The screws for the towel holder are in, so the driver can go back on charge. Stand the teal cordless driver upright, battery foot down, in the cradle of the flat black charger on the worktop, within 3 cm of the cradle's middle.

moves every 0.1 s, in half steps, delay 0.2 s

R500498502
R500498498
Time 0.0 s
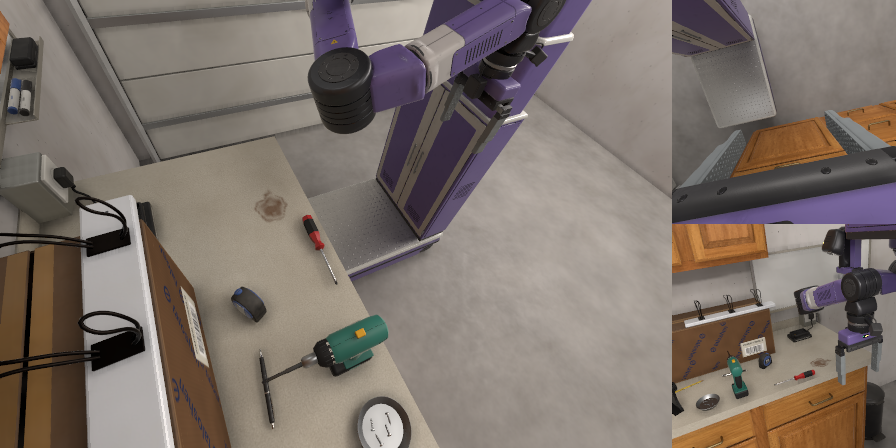C555 R584609395500600500543500410110e510569366

R502500484498502496500
R503502456497502492500
R502504422495504487500
R498506389492506485500e436498499
R484508355488506483500
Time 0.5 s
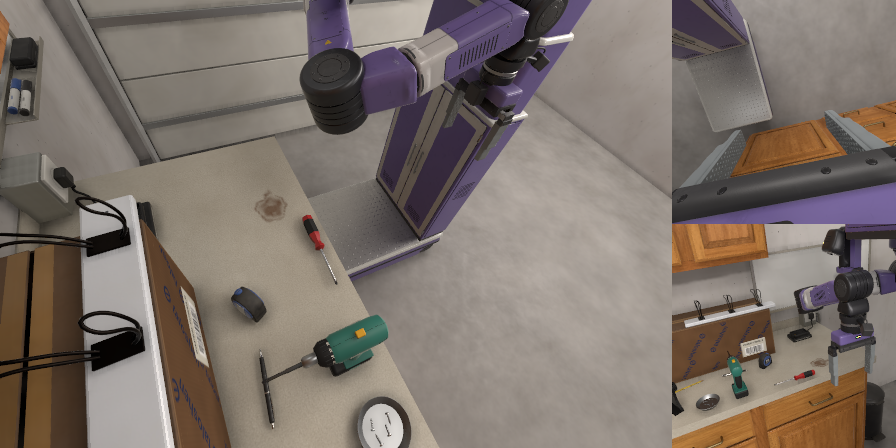C555 R585609387504600499542497409110e506570365

R462508327482508482500
R435508306473508485500
R402506294467506490500
R372504293464506496500e396506529
R346500306464506502500e402512536
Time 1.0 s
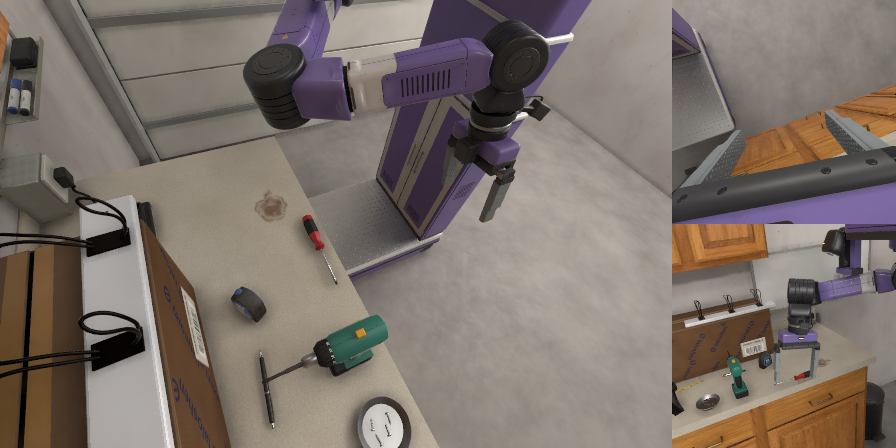C555 R574613341518597482534477409110e484570367

R331498333465506508500e412508537
R330498363468506513500e419504538
R344496395474504515500e436504533
R375494426480502514500e453504527
R418494457487502511500e470504519
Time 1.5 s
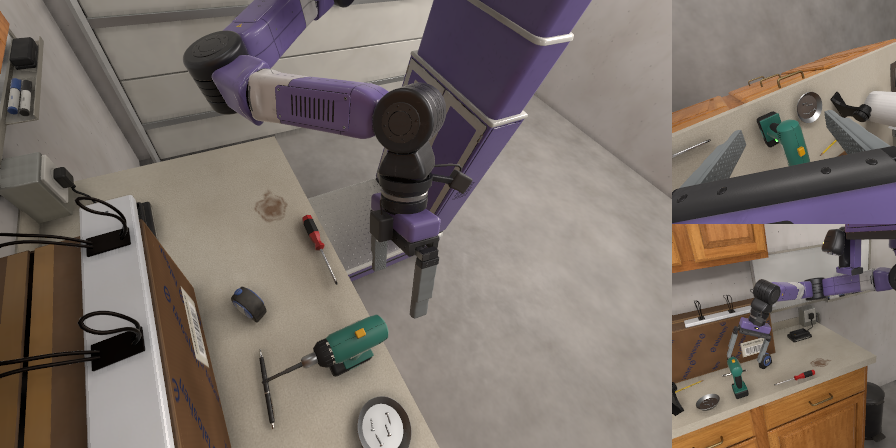C555 R531614295511588454532453418110e459572376

R460496482
R488496497
R500496502
hold
R502496502498500500500
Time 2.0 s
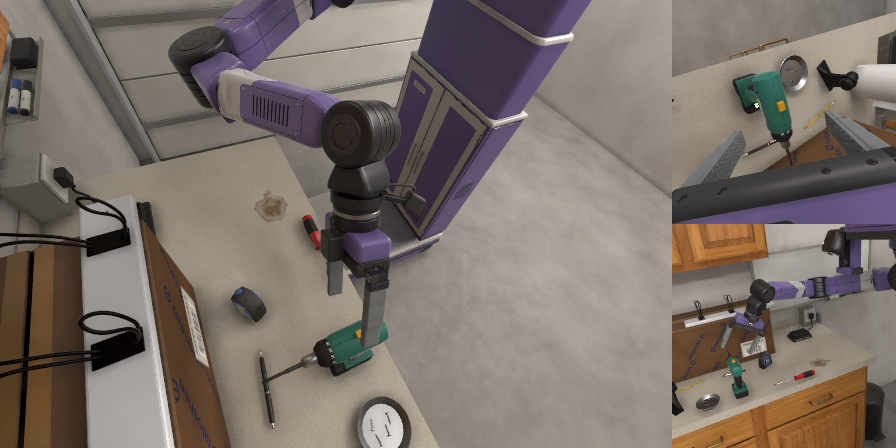C555 R516613286505585447535449421110e452572380

R498508500
R492528497
R491546487
R495560475498500502500
R499560472498498502487
R501550472
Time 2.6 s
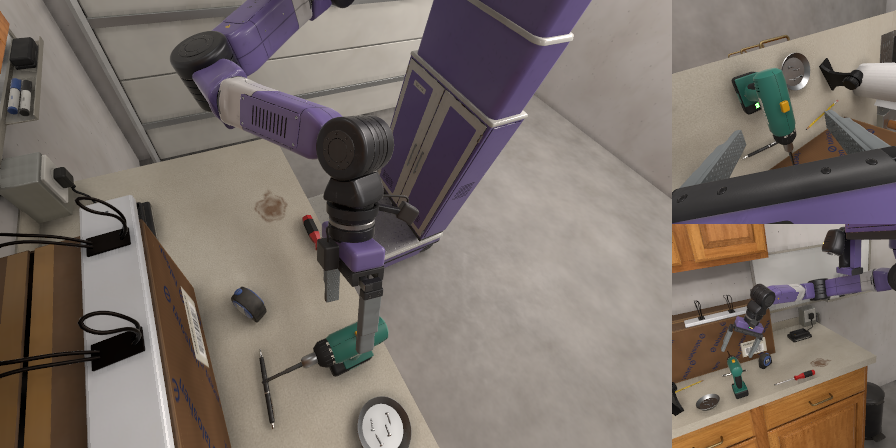C555 R514619285505584447535448422110e452576381

R500534478
R501520488
R501510494500500500460
R500504498500502500460
R502498500498500500460
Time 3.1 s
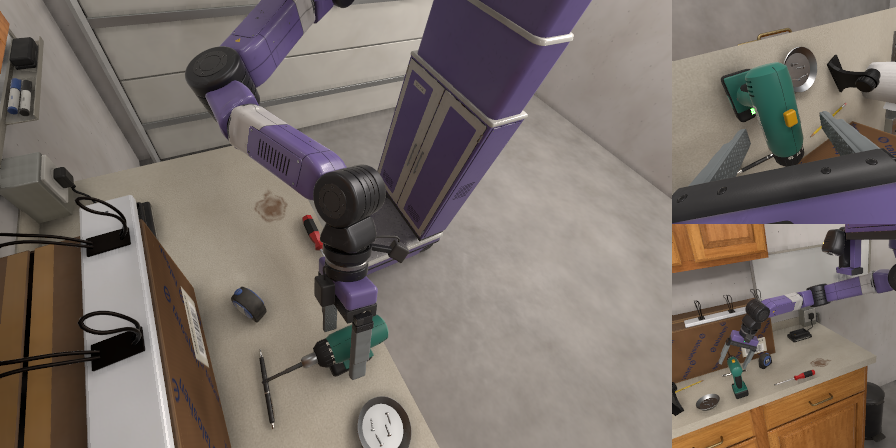C555 R515632278505584446536448422097e457581380

R500496502498500500460
R500496504500500500460
R500496504500500500460
R500496502
R500496502500500500460
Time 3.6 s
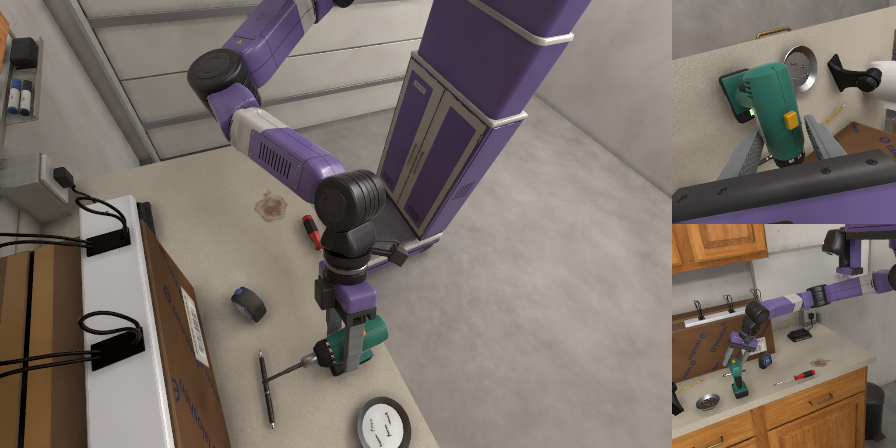C555 R515633277504584446535448422057e457581380

R500496502500500500490
R500496502500500498490
R500496502500500498490
R502496502500500500500
hold
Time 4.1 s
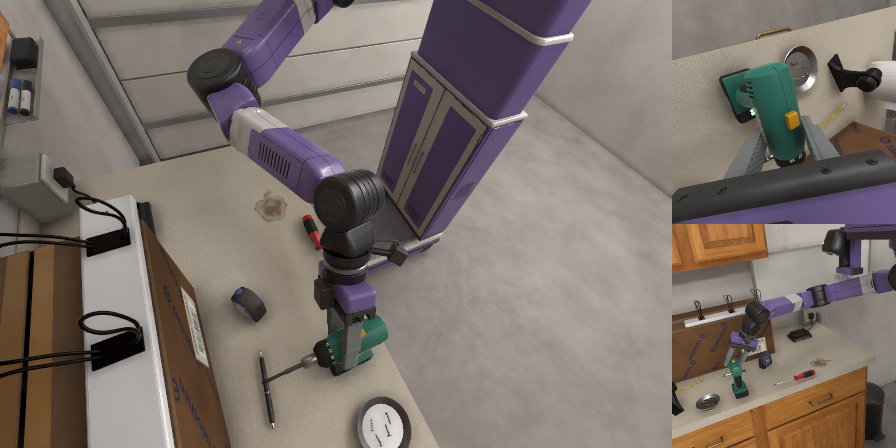C555 R514633277505584446535448422047e457581380

hold
R500480502
R500460502
R500432502e496474496
R497414510498504498500
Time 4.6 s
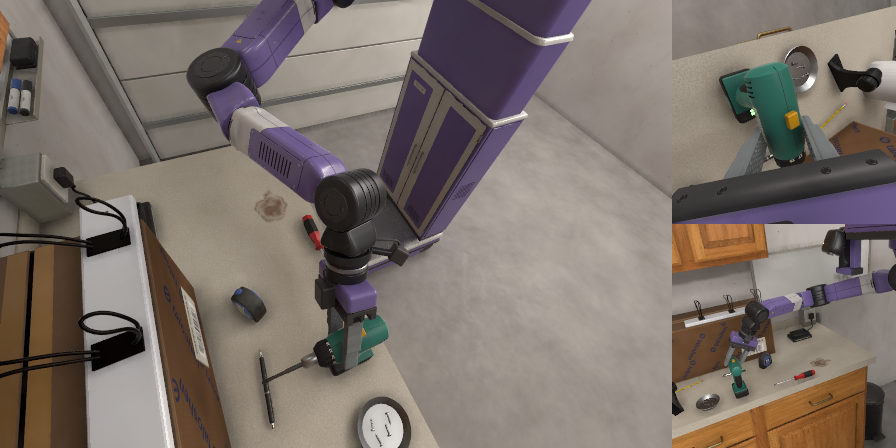C555 R514632277504584446535449422047e457580379

R488410533498516498500
R474418556500526500500
R465446579500530500500
R460474594500530500500e454508531
R457490602500530500500
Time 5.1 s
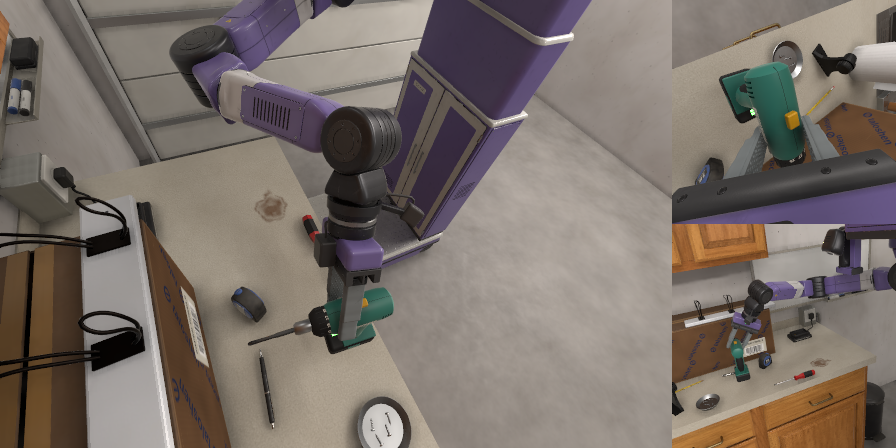C555 R511612285497584446525448418047e453572380

R455494604500530498500
R453496603500530498500e452496539
R449496601500532500500e450462537
R441494594500532500500e441432542
R430496589502530498500e444434548
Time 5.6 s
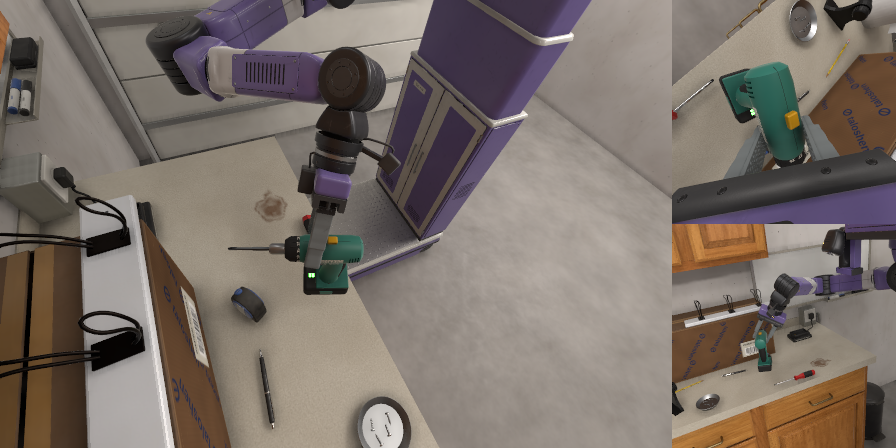C555 R498611313482584448501448415047e440573389

R419496582502530498500e446438556
R412494573500532500500e447432561
R405496562500532500500e453440565
R400496551500530500500
R395494539500530500500
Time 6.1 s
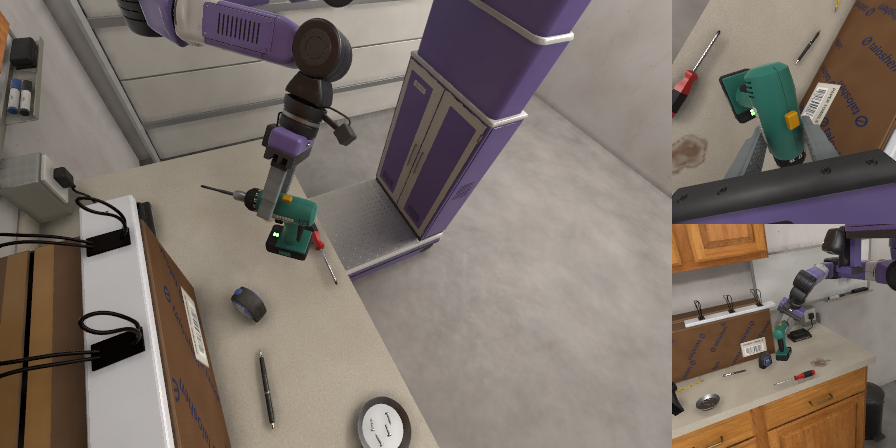C555 R477611334468584456476448418047e425556403

R394492531500530500500
R395494525500530500500
R393494523500530500500
R393492523498530500500
R395492523498530500500
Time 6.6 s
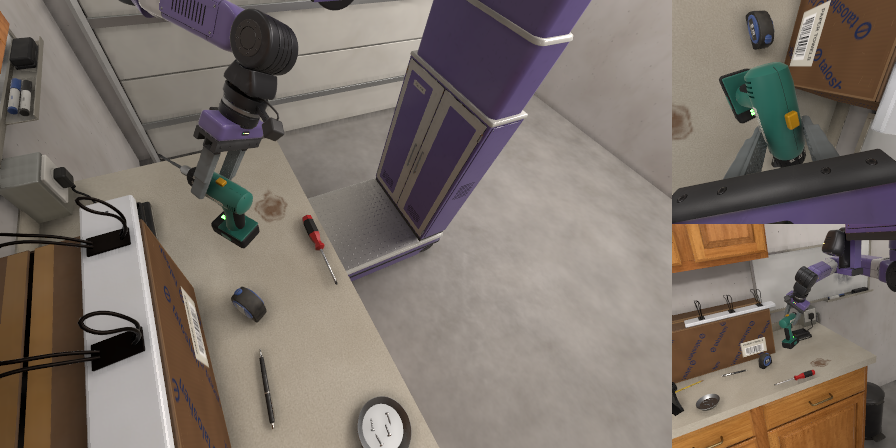C555 R448611343457584467454449428047e415552421

R395494523500530500500
R395494523500530500500
R395494523498530500500e490506537
R397496523498528500500e490512535
R399502523500528500500e493508527
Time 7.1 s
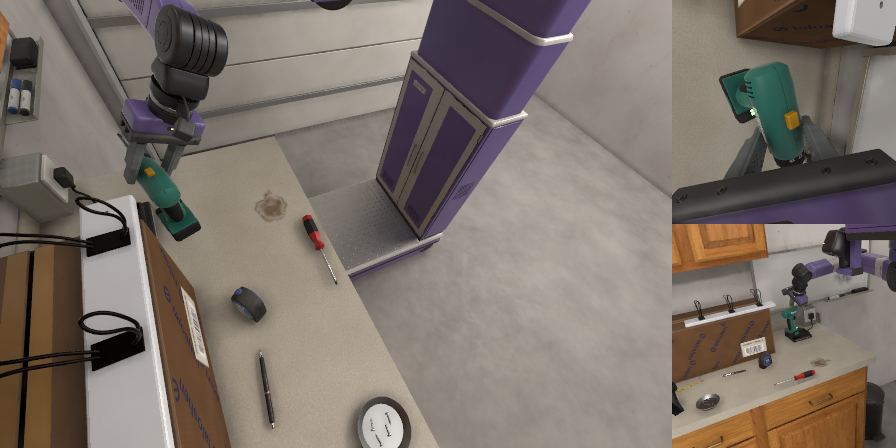C555 R417611349450584481435449444047e410551435

R405512522500528502500
R426522516500522502500
R447524510498514500500
R469524507498508500500
R485516504
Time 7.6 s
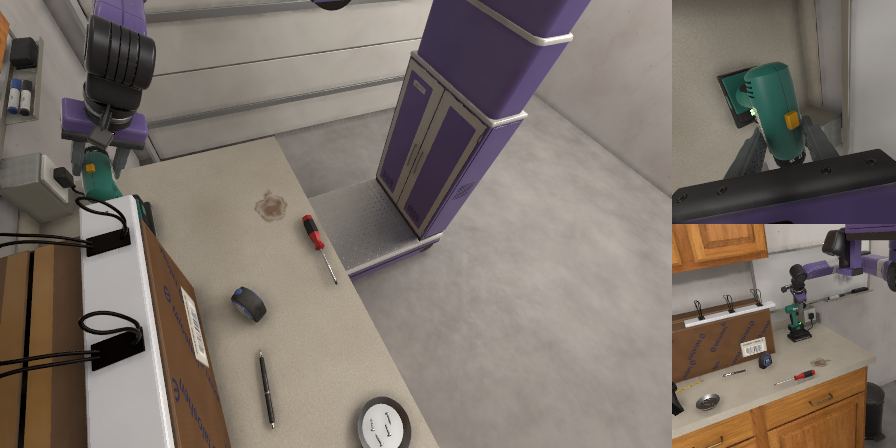C555 R392616354447584494423449461047e409554440

R498504502
hold
hold
hold
hold
R504492500498500500500
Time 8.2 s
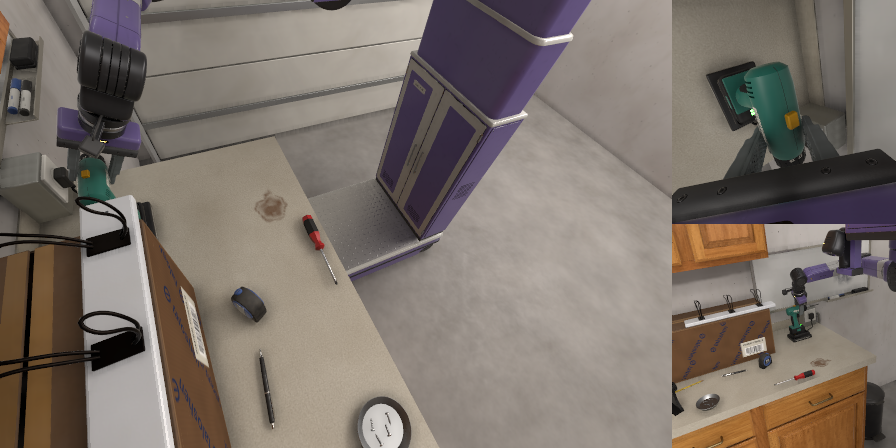C555 R388621355446584495423449463047e408557441

R504490500
hold
R504490502
hold
hold
hold
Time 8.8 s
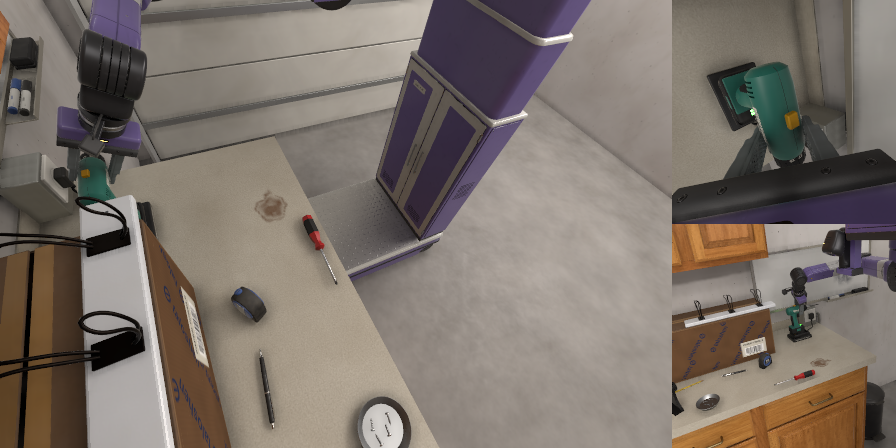C555 R389620355446584495422449463047e408557442

R500494504
R495496506
R495498508
R495498510
R495496510
R493496509498500502500
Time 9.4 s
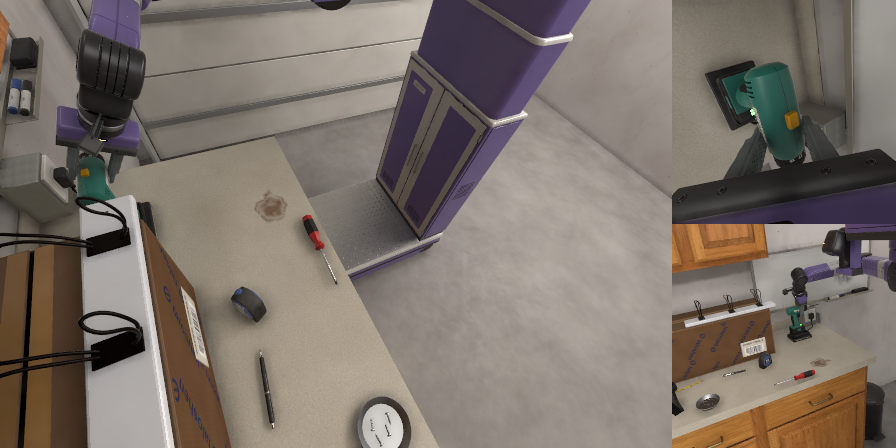C555 R388621356446584495422449463047e408557443

R495496508
R495496508
R498498504
R500502502
R504504500
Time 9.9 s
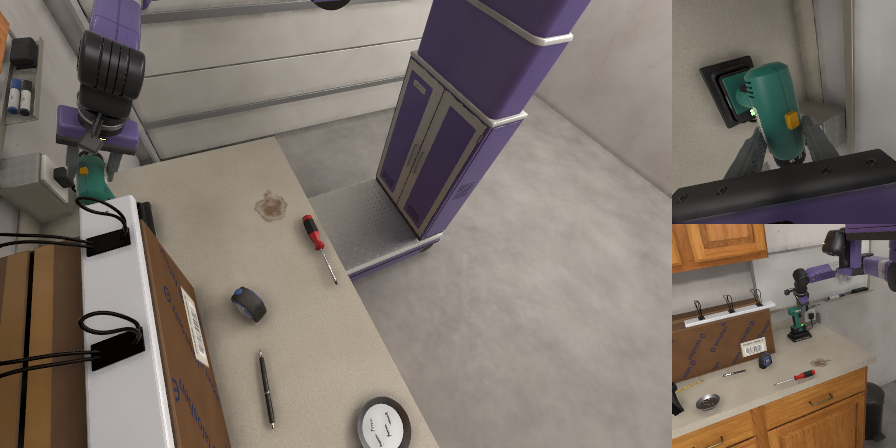C555 R386622358446584495423448463047e408558445

R504504502
R502502502
R502502502
R502504500
R504504500
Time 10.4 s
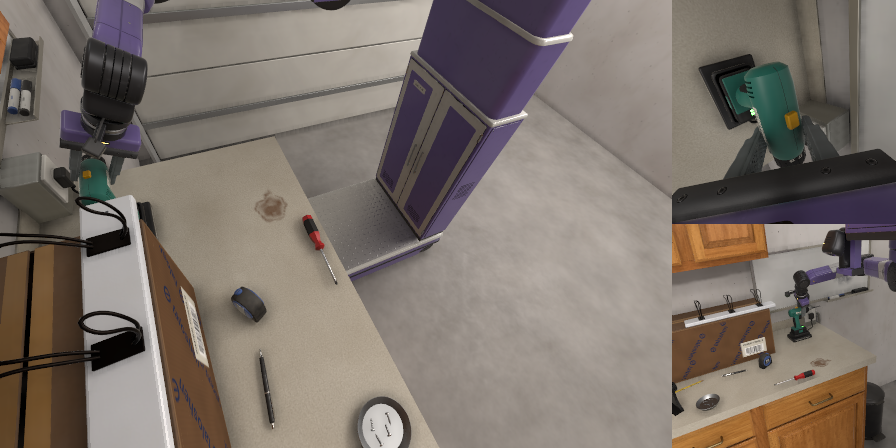C555 R385625358446584495423448463047e408559445

R502502500
R502498502
R502500502
hold
hold
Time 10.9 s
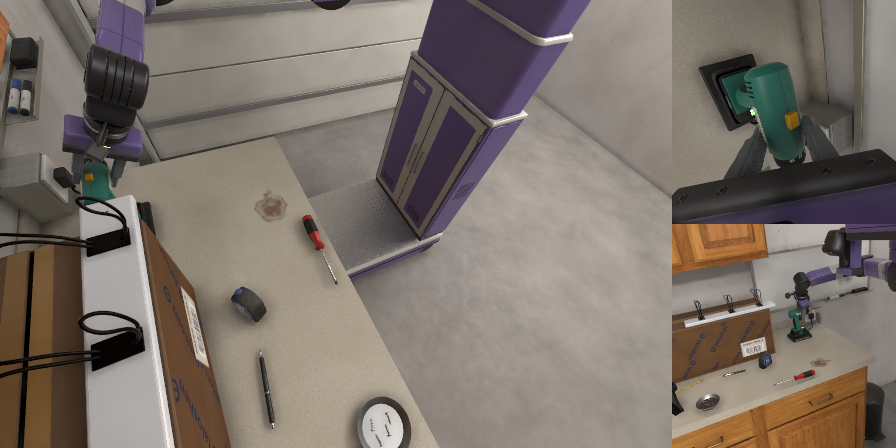C555 R385627358446584495423448464047e408560445

R502502500500500500540
R502500500500500500540
R504498500502500500540
R506492501502500500540
R514478502500500500524
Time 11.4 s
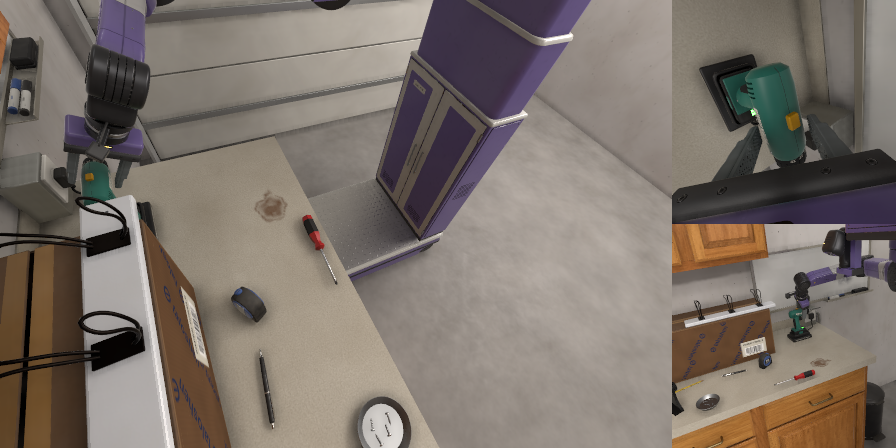C555 R385627358446584494423448464075e408561445

R524462505
R534444506
R544430507
R549424509
R553424514e504434496
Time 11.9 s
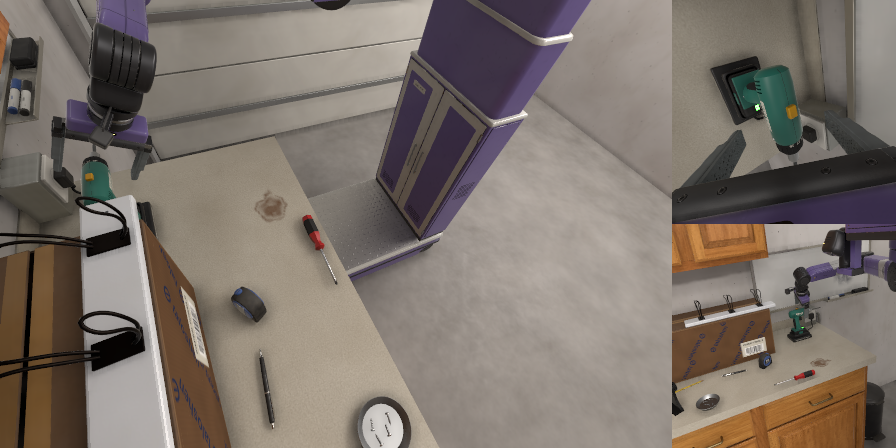C555 R392618358446584494423448463110e408556445

R556432524500500500500e508412505
R556444536e508418517
R546462537e506450519
R533474532
R518486518
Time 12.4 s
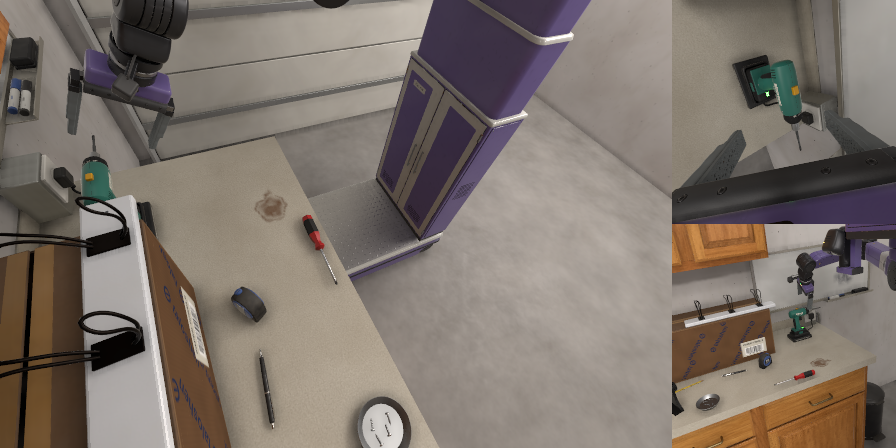C555 R406600365446584494423447463110e409538446

hold
hold
hold
hold
hold
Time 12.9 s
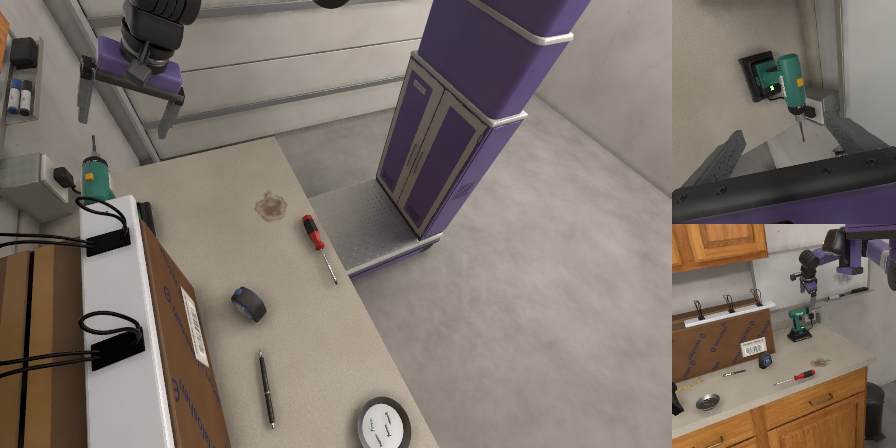C555 R409598368446584494423448463110e410535448

hold
R500498502
hold
hold
hold
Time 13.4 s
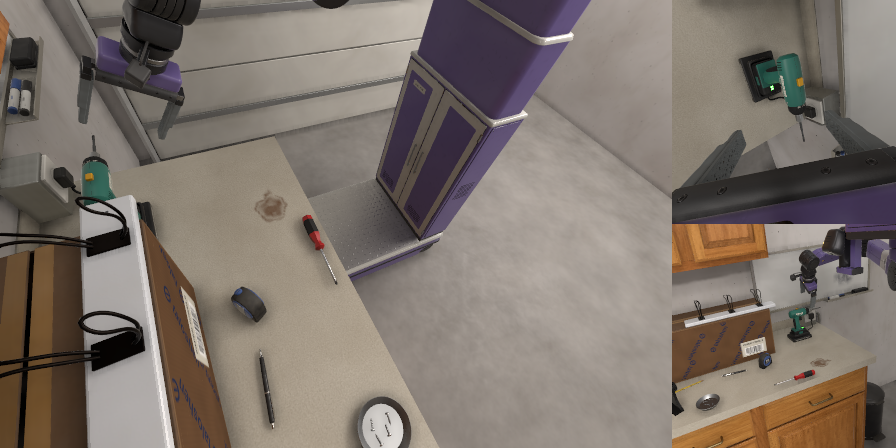C555 R409598368446584494423448463110e410535448

hold
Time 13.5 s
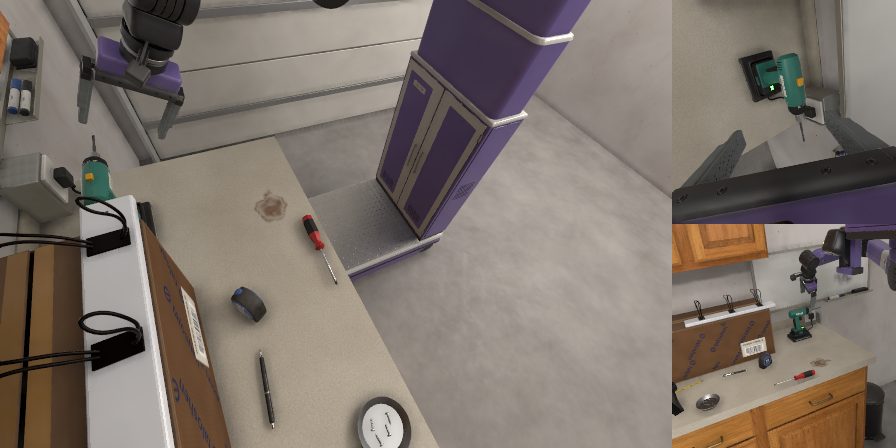C555 R409598368446584494423448463110e410535448

hold
hold
hold
hold
hold
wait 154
done
